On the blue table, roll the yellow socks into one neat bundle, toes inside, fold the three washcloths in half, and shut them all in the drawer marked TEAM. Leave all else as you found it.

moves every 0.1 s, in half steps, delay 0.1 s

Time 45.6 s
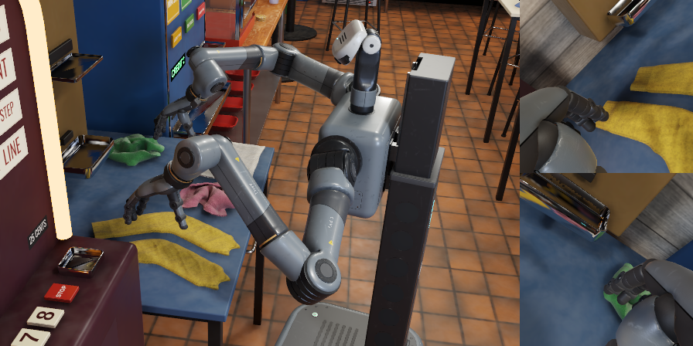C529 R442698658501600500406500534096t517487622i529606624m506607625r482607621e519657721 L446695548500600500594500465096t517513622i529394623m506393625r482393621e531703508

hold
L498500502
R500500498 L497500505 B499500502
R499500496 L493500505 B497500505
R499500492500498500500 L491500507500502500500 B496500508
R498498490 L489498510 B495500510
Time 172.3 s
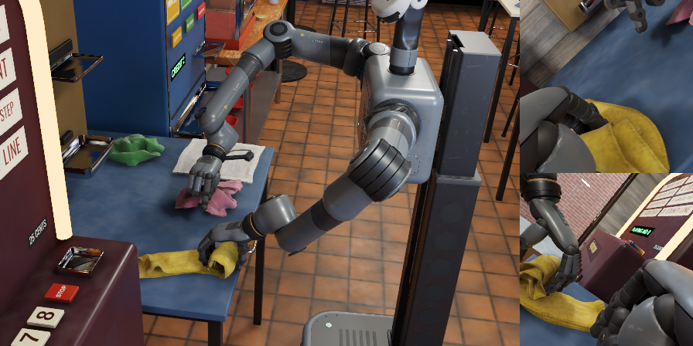C529 R466716597484585450475448419000t524544581i523547624m506544575r487540567e514635699 L481729561481598506594519471053t517498623i526430625m506427624r485423621e553631494

L498504498501500506500i500504500m500505500r500505500
L498506500501500506500i500505500m500505500r500506500
L498506500501500508500i500505500m500505500r500506500
L496508499503500508500i500505500m500505500r501506500
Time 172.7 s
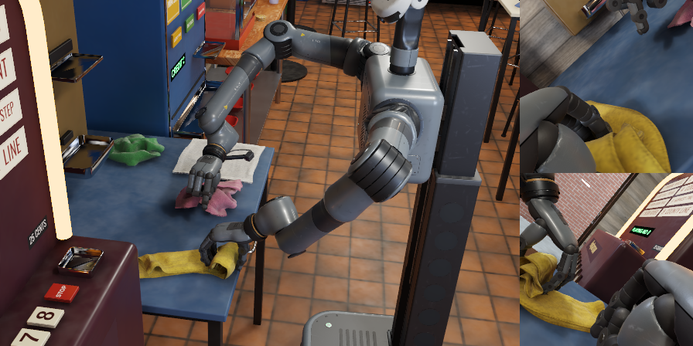C529 R466716597484585450475448419000t524544581i524547624m506544575r487540567e514635699 L481729562479597507593522471048t516499623i525435625m506433624r485430621e553631494

L496508499503500508500i500505500m500505500r501506500
L496510499504500510500i500505500m500505500r501506500
L496512499504502514500i500505500m500505500r501506500
L494512499503500516500i500505500m500505500r501506500
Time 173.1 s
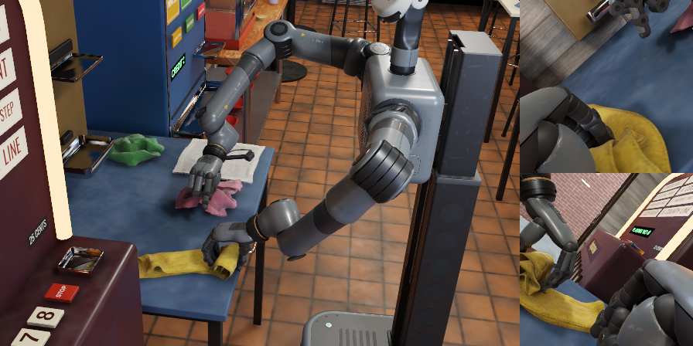C529 R467716597484585450475447419000t524544581i524547624m506544575r487540567e514635699 L481728562473596509591528471042t516499623i525441625m506440624r486438621e554632494

L493516497504500515500t501496500i500505500m500505500r501506500
L494518499504500515500t500496500i499505500m500505500r501506500
L491520497504500512500t501496500i499506500m500505500r501506499
Li499506499m500505500r501506499
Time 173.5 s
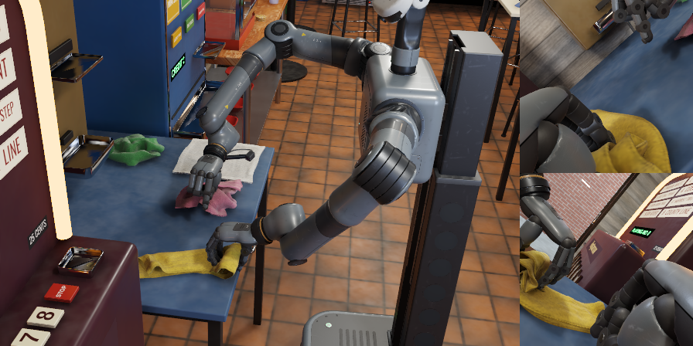C529 R467716597484585450475447419000t524544581i523547624m506544575r487540567e514635699 L481727562467594510590535472037t516499623i524447625m506446625r487445621e555632494

Li499506499m500505500r501506500
Lm500505500
Lt501489501i500503499m500501499r500504500
Lt502475499i499509496m500504497
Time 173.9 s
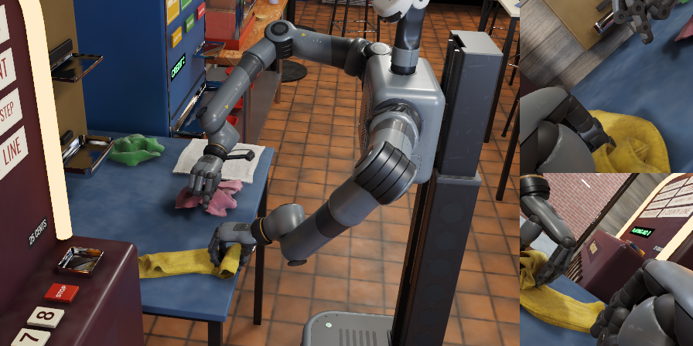C529 R467716597484585450475447419000t524544581i524547624m506544575r487540567e514635699 L481727562467594511590534472031t516499623i524452624m506451625r487451621e555632493

Lt503462495i499516492m500506495
Lt504459494i499515492m500507496
L484518499t504456492i499510494m500508497
Li500505498
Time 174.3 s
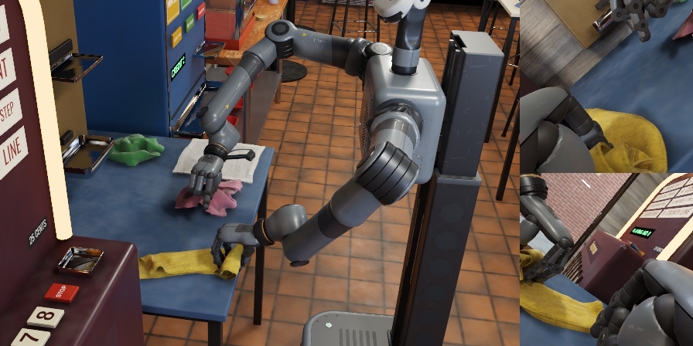C529 R467715597484585450475447419000t524544581i524547624m506544575r487540567e514635699 L483728561468594511590534472013t515492623i522467617m506458620r487453621e555632493

L476514502t504458491
R492504501 Lt505456490
R492504501 L476514502m500501500
hold
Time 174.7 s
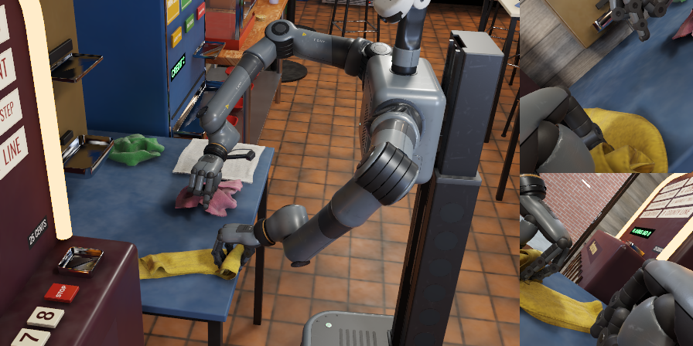C529 R467715597484585450475447419000t524544581i523547624m506544575r487540567e514635699 L483728561468594511590534473011t515491623i522467617m506461620r487453621e555632493

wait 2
Lt505456489
hold
L472508502499502508500
R492506499 L472502500499500504500
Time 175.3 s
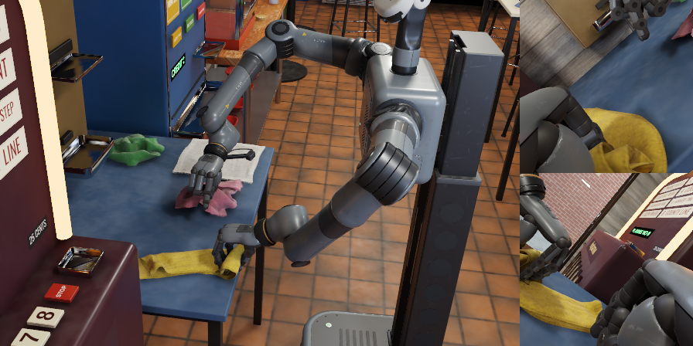C529 R467715597484585450475447419000t524544581i524547624m506544575r487540567e514635699 L483728561468594511590533472010t515490623i522466618m506461620r487453621e555632493

L470492501498500500500
L470480503495500497500
L468472505494498491500
L485482508495496481500i499510494
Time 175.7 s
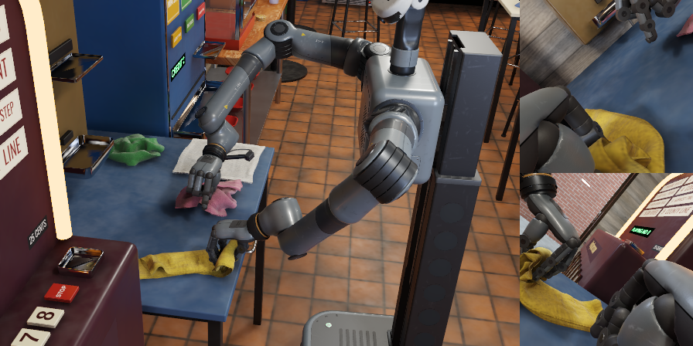C529 R466716597484585450475448419000t524544581i524547624m506544575r487540567e514635699 L479726561473596508592528472004t515479623i523459621m506458622r487453621e555631494

R502500498 L492482503494494477500t505468490m500505497
L496484499494494475500
R501500496 L494486499494494475500
L492490501494494473500e476482512
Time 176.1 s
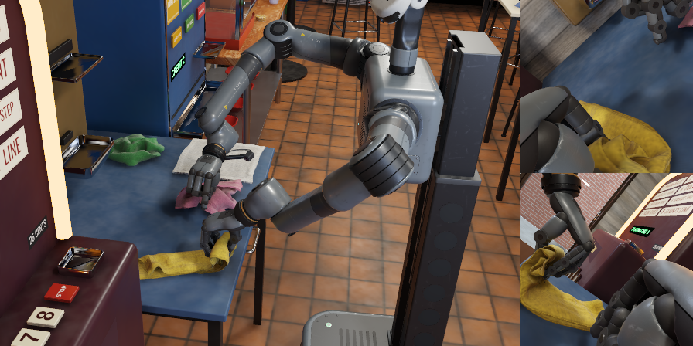C529 R466716597484585450475448419000t524544581i524547624m506544575r487540567e514635699 L478723562491600502596509475004t515477623i523458622m506456623r487453621e554628494

L490492502493494471500
R501500504 L488492504494494473500
L490494504494494473500
R500500502 L490496504493494471500
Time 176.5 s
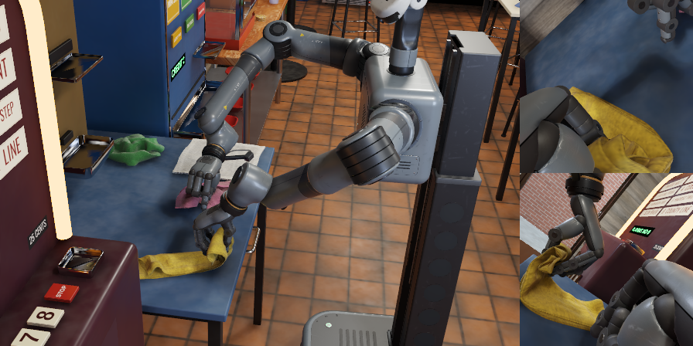C529 R466716597484585450475448419000t524544581i523547624m506544575r487540567e514635699 L477721561515599497597485479004t514477623i523457622m506456623r487453621e546624498

L488498504495494470500e457492521
L488500502496492472500
L490502502498492472500
L488500502498494472500
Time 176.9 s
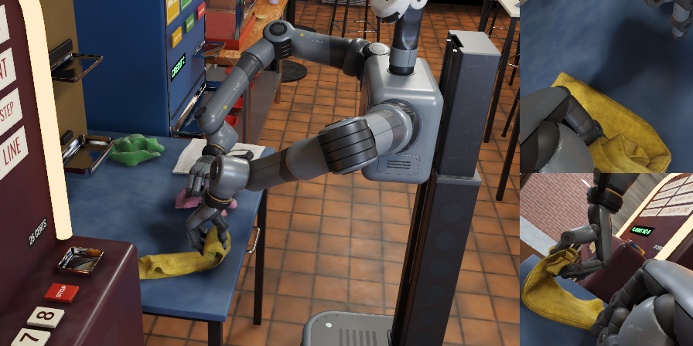C529 R466716597484585450475448419000t524544581i524547624m506544575r487540567e514635699 L476721562536593494592464484004t514477623i523457622m506456623r487453621e537622503

L488500500495494470500
L488500500495492470500
L488502502498492472500
L488502502498494472500
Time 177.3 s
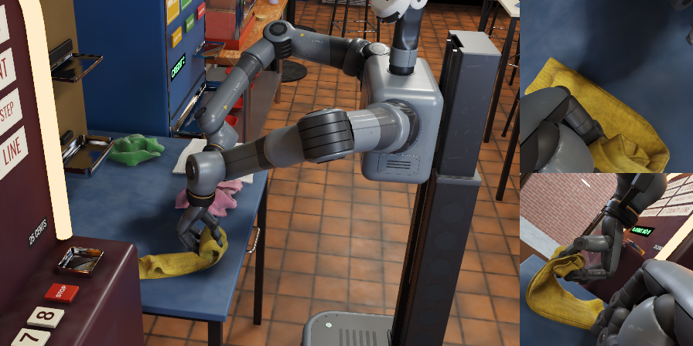C529 R466716597484585450475448419000t524544581i524547624m506544575r487540567e514635699 L474721562556583494582444490004t514477623i523457622m506456623r487453621e528621510

L488504500498494472500
L488504500496494472500
L488504500496494472500
L488506500497494470500
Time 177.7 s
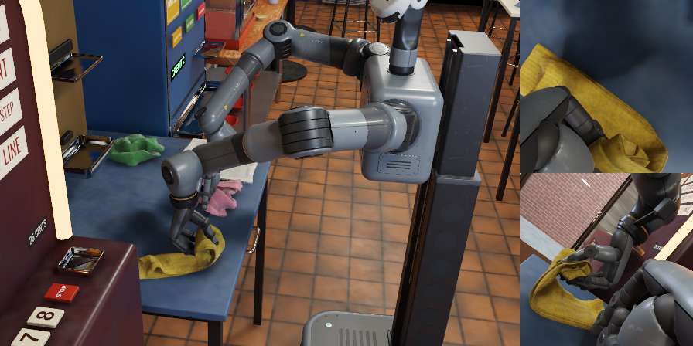C529 R466716597484585450475448419000t524544581i523547624m506544575r487540567e514635699 L472721562572569495569428495004t514477623i523458622m506456623r487453621e519624517

L486510500500492472500e458524543
L488514500500494472500
L488516500498494474500
L490518500498494476500
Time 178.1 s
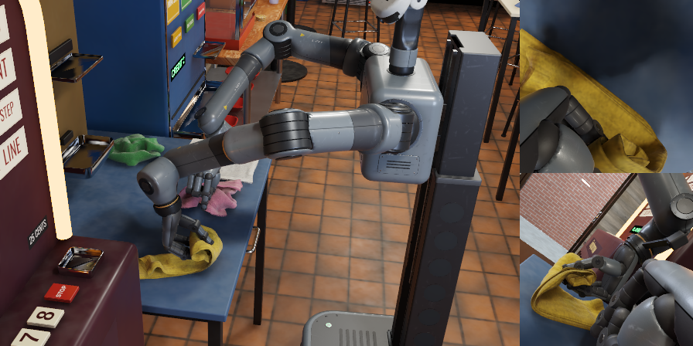C529 R466716597484585450475448419000t524544581i523547624m506544575r487540567e514635699 L470723562584554498554416498004t514477623i523458622m506456623r487453621e512629524

L492514499499496480500
L496510499500498486500
L498506498501498492500
hold
